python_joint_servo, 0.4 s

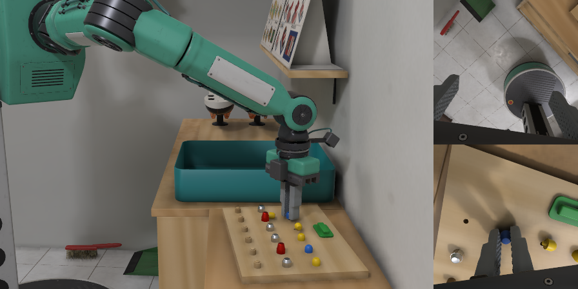R joints 56 99 -87 83 -80 61 -19, 338 -770 31, 0 1 -100, 1 -100 -1, 13. L joints 143 53 -125 94 120 -98 33, 552 371 437, 0 0 -100, 0 -100 0, 110. Torso joints 611. Base. Camera -349 -1545 431, 53 81 -24, 84 -55 0
right.servo_j([0.980, 1.734, -1.510, 1.453, -1.393, 1.063, -0.333])
right.gripper.move(0.013)
left.servo_j([2.487, 0.922, -2.182, 1.636, 2.088, -1.707, 0.584])
left.gripper.move(0.110)
torso.move(0.611)
base.move(0.000, 0.000, 0.000)

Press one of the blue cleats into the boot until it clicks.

right.servo_j([1.004, 1.878, -1.419, 1.682, -1.438, 1.163, -0.222])
right.gripper.move(0.000)
